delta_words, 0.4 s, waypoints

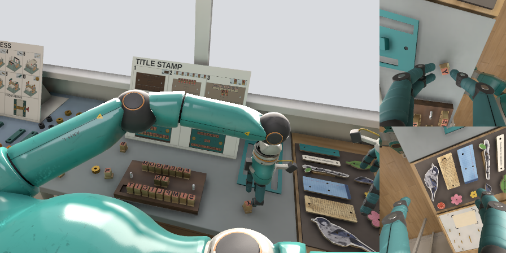R 421 477 384, -1 100 0, 52 0 86, 126, tips 0 -74 146, 12 73 147, -12 73 147. L 184 587 437, -1 100 0, -10 0 -100, 28, tips 0 23 145, 12 -22 147, -12 -22 147. Base. Camera 1451, 1 63 78, 100 -1 0

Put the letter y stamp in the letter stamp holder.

R right 0 tipaway 0t500500500i500500500m500500500 L left 3 down 5 near 4 tipaway 0 open 1t500500501i500500500m500500500 B500500500
